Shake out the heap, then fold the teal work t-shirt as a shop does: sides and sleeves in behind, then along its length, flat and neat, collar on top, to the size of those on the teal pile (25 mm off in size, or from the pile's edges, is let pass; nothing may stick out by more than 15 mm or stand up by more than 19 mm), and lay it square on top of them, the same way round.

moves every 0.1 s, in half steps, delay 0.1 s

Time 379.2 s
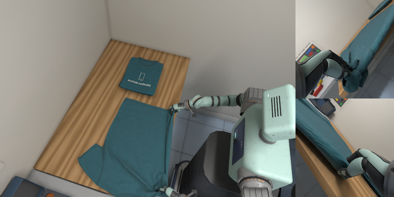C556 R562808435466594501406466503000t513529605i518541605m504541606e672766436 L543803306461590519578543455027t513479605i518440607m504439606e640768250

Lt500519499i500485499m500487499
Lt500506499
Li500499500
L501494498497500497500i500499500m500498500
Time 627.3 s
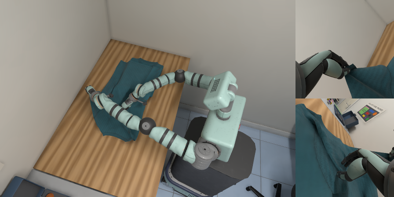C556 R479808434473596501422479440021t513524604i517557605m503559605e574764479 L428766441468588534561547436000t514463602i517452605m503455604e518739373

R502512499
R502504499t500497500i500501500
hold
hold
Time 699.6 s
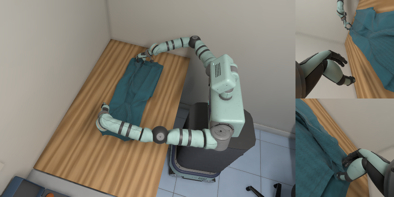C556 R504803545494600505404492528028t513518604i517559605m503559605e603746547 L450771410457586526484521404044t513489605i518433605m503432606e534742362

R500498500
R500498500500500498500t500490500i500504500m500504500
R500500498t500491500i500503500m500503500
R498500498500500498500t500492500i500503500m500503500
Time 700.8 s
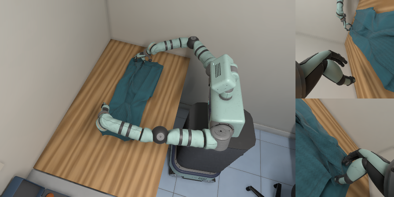C556 R503803546497600504404496528036t513514604i517561604m503564605e600747546 L450771410457586526484521404044t513489605i518433605m503432606e534742362

R502498498t501513498i500492499m500493500
Rt500503500i500497500
Rt500498502i500500501
Rt499496502m500498500
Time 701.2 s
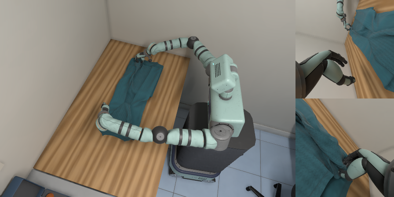C556 R503803546497600504404496528014t513528603i517553604m503556604e600747546 L450771410457586526484521404044t513489605i518433605m503432606e534742362

Rt499496501i500500501
Rt500497501
Rt500497501m500499501
hold
R502490498
R502480498m500499500
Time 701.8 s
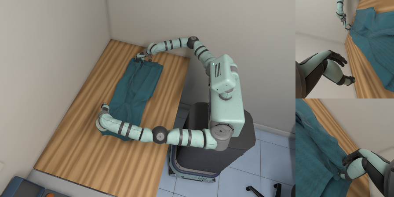C556 R503803546497600504404496528016t513525604i517553605m503554605e600747546 L450771410457586526484521404044t513489605i518433605m503432606e534742362

R502474498
R502472498
R508474497t500498500i500501501m500501500
R515484492502500500500t500495500i500505501m500505500
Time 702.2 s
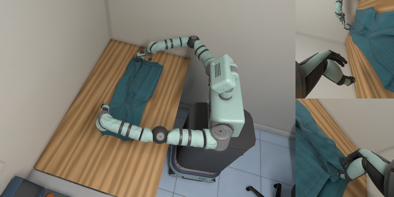C556 R503798546497600505404496528017t513524604i517553605m503553605e601745546 L450771410457586526484521404044t513489605i518433605m503432606e534742362

R521490491504500497500i500506500m500506500
R523492491t500494500i500508500m500508500
R523492489502500498500t500498500i500504500m500503500
R523490491
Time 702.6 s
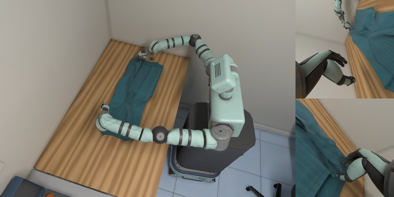C556 R507797544498600506404496528030t513518604i517560605m503561605e604742548 L450771410457586526484521404044t513489605i518433605m503432606e534742362

R519492491502500500500
hold
hold
hold
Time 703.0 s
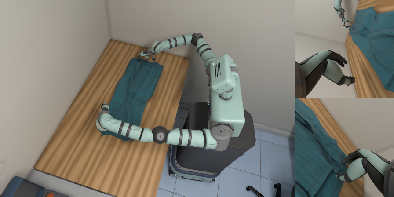C556 R510796543498600508404496528030t513518604i517561605m503560605e606741548 L450771410457586526484521404044t513489605i518433605m503432606e534742362

hold
R504504497t500502500i500497500m500498500
R508512497498500502500t500503500i500498500m500499500
R508516499497500505500t500509499i500494499m500497500
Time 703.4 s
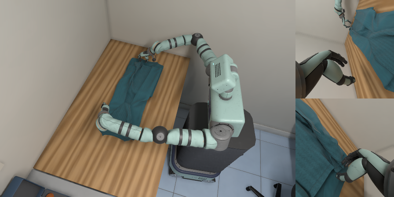C556 R510797543498600507404496528028t513519604i517560605m503560605e606741548 L450771410457586526484521404044t513489605i518433605m503432606e534742362

R506514499497500505500t500503500i500497500m500497500
R502514498t500504499i500496499
R498512498498500502500t500499501i500500501
R496508501t500504499i500497499m500499499
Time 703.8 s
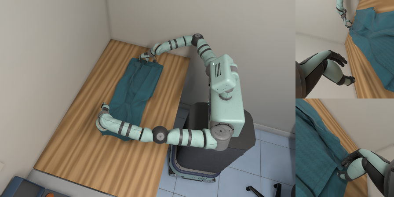C556 R510802543495600505404494528019t513524604i517555605m503556605e607743548 L450771410457586526484521404044t513489605i518433605m503432606e534742362

R494502501t500499501i500501501m500500501
R496500499
R500502498m500500501
hold
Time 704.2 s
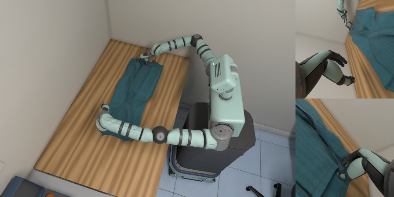C556 R509803544495600505404494528020t513523604i517555605m503556606e606745548 L450771410457586526484521404044t513489605i518433605m503432606e534742362

Rt500499500
hold
Ri501501500
Rt500501500i501500500m500498500
R504500497
R506498497502500502500
Rt500502499i500498499m500498499
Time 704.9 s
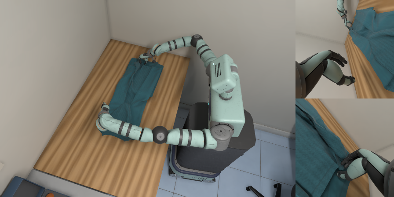C556 R509803544495600505404494528019t513523604i518555605m503555606e606745548 L450771410457586526484521404044t513489605i518433605m503432606e534742362

R505498495500500502500t500509498i499493498m500496498
R507498495500500502500t501514496i499490497m500495498
R508498497500500502500t502517494i499488496m500494498
R506496497501500504500t500496502i500502501m500500501
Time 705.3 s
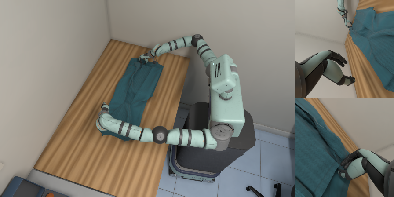C556 R510803543493600506404492528004t513533602i517549603m503550604e608744549 L450771410457586526484521404044t513489605i518433605m503432606e534742362

R506496497t499492503m500502501
R506496497502500502500t500499501i500500501m500500501
R504496497502500502500t501512495i500492497m500495498
R504496497500500502500t502517493i500489496m500494497
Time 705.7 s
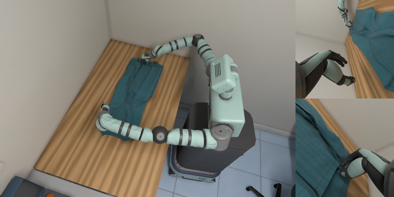C556 R511803543491599507405489528005t513532603i517549604m503550605e609744549 L450771410457586526484521404044t513489605i518433605m503432606e534742362

R506496497m500495498
R506496497500500502500t499490503i500506502m500499502
R505496495
Rm500499502
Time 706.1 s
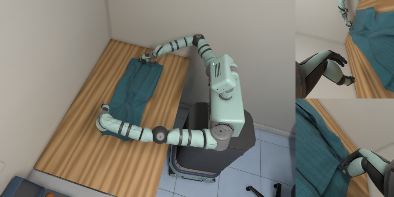C556 R512803543490599507405488528000t513536602i518548604m503545604e610744549 L450771410457586526484521404044t513489605i518433605m503432606e534742362

Rt500495502m500496501
R502496500m500495500
Rm500495500
Rt500503499i500498499m500499499
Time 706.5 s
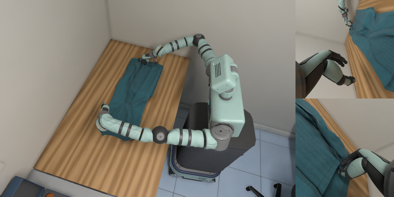C556 R512803543490599506405488528006t513529604i518552605m503543606e610744549 L450771410457586526484521404044t513489605i518433605m503432606e534742362

Rt501511497i500493498m501497498
R502496498t502518493i500489496m501495497
Rt502518493i499489496m501495497
R499486496
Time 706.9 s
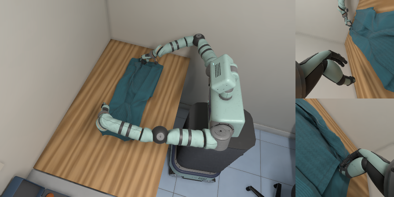C556 R512803543490599507405488528000t514538602i518546603m504539604e610744549 L450771410457586526484521404044t513489605i518433605m503432606e534742362

R495476497t501510495
R492470497t501510495i500492497m500497498
R492470497
R491472495t499495503i501501502m499500502
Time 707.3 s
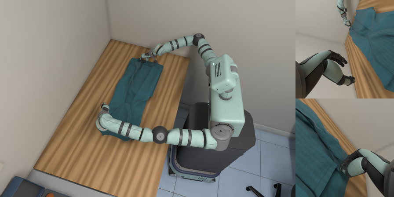C556 R510799543490599507405488528000t514539601i517546603m505538603e609742549 L450771410457586526484521404044t513489605i518433605m503432606e534742362

R493472495t499496503i500500502
R495478497t499498503i500498501m499504502
Rt499501501i500495500
Rt499501500i500497499m500502500
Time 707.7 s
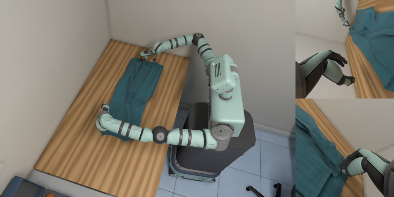C556 R508794543490599507405488528000t514536604i518546606m504539605e608741549 L450771410457586526484521404044t513489605i518433605m503432606e534742362

Rt499503498i500496498
Rt500503499
R502496498500498500500
R500496498500494500500t499500500i500499500m500502500
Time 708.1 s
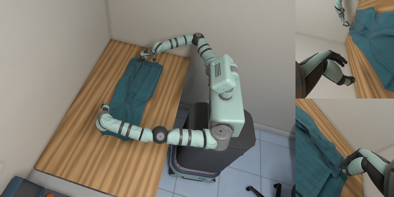C556 R508794543490599506405488528000t513537604i518545605m504541605e608741549 L450771410457586526484521404044t513489605i518433605m503432606e534742362

R498496500500490500500t499496500i500501500m500505500
R496496499500488500500t499492500i500505500m500510501
R496496499500488498500t499495500i500502500m500505500
R496496499498488498500t500493500i500506500m500507500
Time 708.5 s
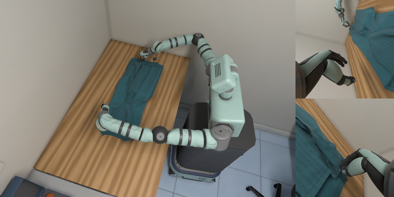C556 R507794543490599505403489520003t513532604i518547605m504547605e607742548 L450771410457586526484521403044t513489605i518433605m503432606e534742362

R496496499498488498500t500496500i500503500m500503500
R496496499500488500500t500494500i500506500m500506500
R498496498500488500500t500497500i500503500m500503500
R498496498498488498500t500494500i500505500m500505500
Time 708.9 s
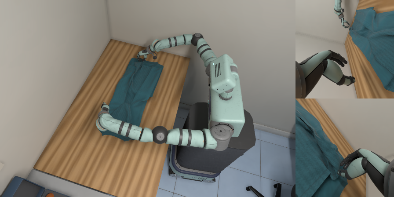C556 R506794543490599504401490511014t512526604i518553605m504553605e607742548 L450771410457586526484521404044t513489605i518433605m503432606e534742362

R496496499498488498500t500497500
R496496499500488498500t500494500i500505500m500505500
R496496499500488498500t500497500
R496496499498488500500t500495500i499505500m500505500e485502496
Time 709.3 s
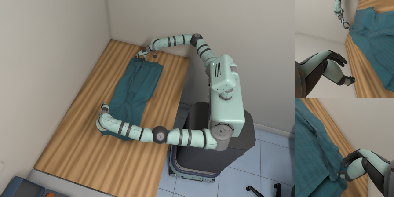C556 R505794543492600502400492502024t512521604i518558605m504558605e605743548 L450771410457586526484521403044t513489605i518433605m503432606e534742362

R498496498498488500500m500503500
R498496498500490498500t500495500i500505500m500505500
R498500498500490498500
R500506498
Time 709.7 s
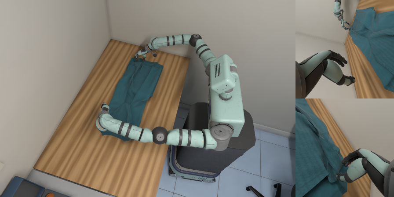C556 R504794543493600500400493494034t512517604i518563605m504563605e603744547 L450771410457586526484521403044t513489605i518433605m503432606e534742362

R502512498
R502516498
R502516498
R502516498
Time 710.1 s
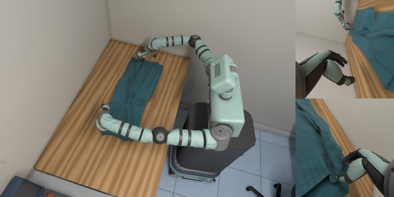C556 R504798543493600499401493492037t512515604i518564605m504564605e603746547 L450771410457586526484521404044t513489605i518433605m503432606e534742362

R502512498
R502504498
hold
R504498497
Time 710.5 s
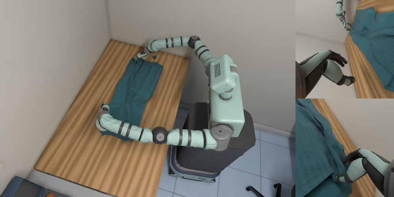C556 R503801543493600499401493492037t512515604i518564605m504564605e603747547 L450771410457586526484521404044t513489605i518433605m503432606e534742362

hold
hold
R502500498
R502504498
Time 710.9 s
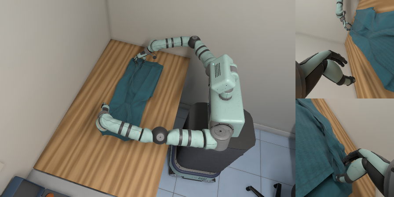C556 R504801543493600499401493492037t512515604i518564605m504564605e603747547 L450771410457586526484521404044t513489605i518433605m503432606e534742362

R502504498i499500500
R502504498
hold
hold
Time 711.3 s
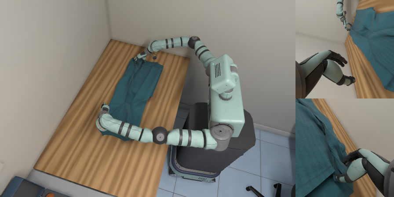C556 R504802543493600499401493492036t512515604i517564605m504564605e603748547 L450771410457586526484521404044t513489605i518433605m503432606e534742362

hold
Rt501498501m500501500
R500500498499500496500t501496501i500502501m500503500
R498500498t501495500i500503500m500504500
R496500499501500496500t501494500i500506500m500506500
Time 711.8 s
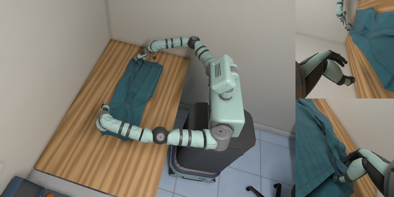C556 R503802543494600499401494492040t513513605i517564605m504566605e602748547 L450771410457586526484521404044t513489605i518433605m503432606e534742362

R496500499t501496500m500504500
R496500499t501494500i500509500m500507500
R495500497t500495500
R495500497t500492499i501509500m500508500
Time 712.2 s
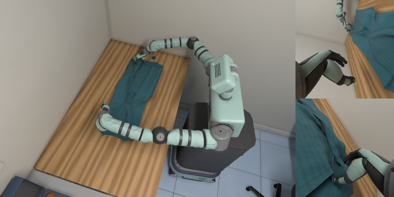C556 R502802543495600500400495492050t513508605i517571605m503571605e600748546 L450771410457586526484521404044t513489605i518433605m503432606e534742362

R495498497500500498500i501507500m500506500
R497498496t500492499i501507499m500507500
R498498498t500492499i500507499m500507500
R498498498t500493500
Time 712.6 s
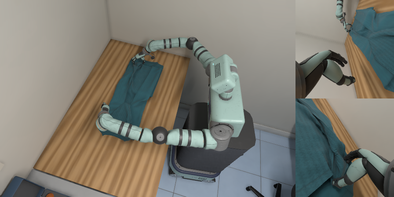C556 R501803543496600499400496492067t513499604i518580605m503579605e599749545 L450771410457586526484521404044t513489605i518433605m503432606e534742362

R495498497t500494500i500505500m500506500
R495498497t500496500m500505500
R497498496
Rt500503501i500498501m500501501
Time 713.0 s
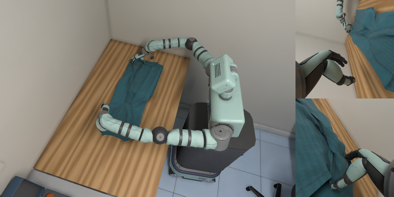C556 R500803543496600499400496492078t513494604i518585605m503584605e598749545 L450771410457586526484521404044t513489605i518433605m503432606e534742362

Rt500513502i500491502m500496501
Rt500522502i499486502m500492501
Rt501524500i499484501m500491500
Rt501519499
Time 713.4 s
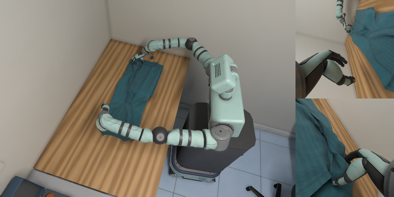C556 R500802543496600500400496492053t513509606i517574607m503577606e597749545 L450771410457586526484521404044t513489605i518433605m503432606e534742362

Rt501515498i500490499m500494499
R500500498t500506499i500495499
R498500498502500498500t500492501i500503500m500502500
R498500498t499486500i501504499m500501500
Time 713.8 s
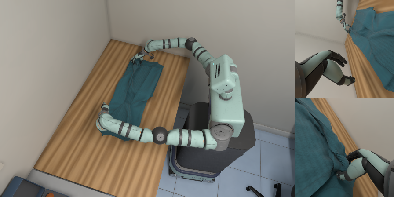C556 R499803543497600500400497492038t513520605i517568606m503573605e597749544 L450771410457586526484521404044t513489605i518433605m503432606e534742362

R498500498t499480500i501511499m500506500
R496500499500500498500t500493499i501503499m500497500
R496500499t500493500i500508500m500502501
R496500499t500496500i500506500m500502500
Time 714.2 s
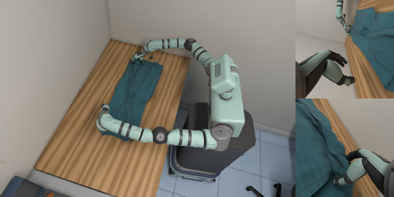C556 R498803543497600500400497492055t513505605i518572605m504574605e595750544 L450771410457586526484521404044t513489605i518433605m503432606e534742362

R495500497t500490500i500515499m500510500
Rt500487499i500519497m500517499
R500498498t500489498i500518495m500519499
Ri500512495m500516498
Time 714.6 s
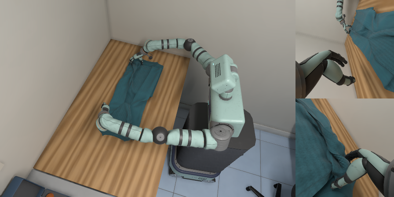C556 R497803542498600500400498492081t512492604i518592603m504589605e595750543 L450771410457586526484521404044t513489605i518433605m503432606e534742362

Ri500501499m500510498
Ri500496503m500502500
Ri500494503m500495501
Rm500492501
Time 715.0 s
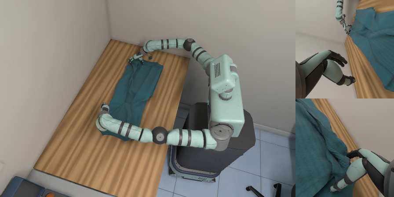C556 R497803543498600500400498492081t512490603i518593602m503597604e594750543 L450771410457586526484521403044t513489605i518433605m503432606e534742362

Rm500494501
Ri500499501
hold
hold
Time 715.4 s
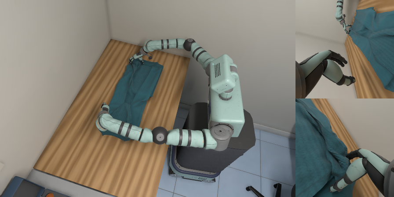C556 R497803543498600500400498492081t512490603i518590604m503591605e594750543 L450771410457586526484521404044t513489605i518433605m503432606e534742362

Rm500499500
hold
Rm500498500
hold
Rm500499501
Rm500499501
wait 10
Rm500499500
hold
R502494498
R502484498
R502474498
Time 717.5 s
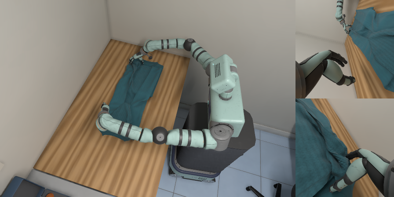C556 R497803543498600500400498492081t512490603i518589604m504589605e595750543 L450771410457586526484521404044t513489605i518433605m503432606e534742362

R504470497
R504470497m500501500
R502470498
R502472498t500503501i500497501m500498500
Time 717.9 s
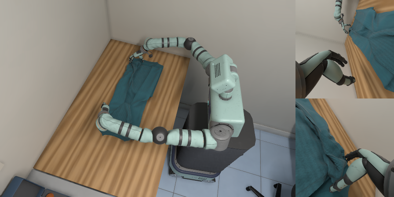C556 R497797543498600500400498492081t512490603i518589604m504589605e595747544 L450771410457586526484521404044t513489605i518433605m503432606e534742362

R506480499500502502500m500497500
R510490503501504506500t500505502
R512494502499504506500t500505502i500498501m500501500
R514496502499504506500t500509502i500496501m500499500
